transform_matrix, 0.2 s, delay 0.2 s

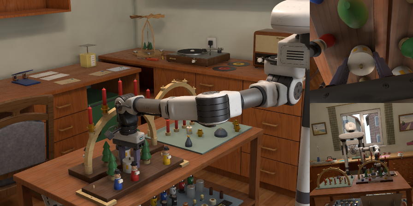R 703 269 51, -1 -1 -100, 100 -6 -1, 51. Base. Camera -143 1484 706, 50 -82 -28, -86 -51 -3
matrix: 0.061 0.998 -0.006 0.703 0.998 -0.061 -0.005 0.269 -0.006 -0.006 -1.000 0.051; gripper: 0.051
base: 0.000 0.000 0.000

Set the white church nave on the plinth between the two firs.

matrix: 0.061 0.998 -0.005 0.703 0.998 -0.061 -0.005 0.269 -0.005 -0.004 -1.000 0.050; gripper: 0.065
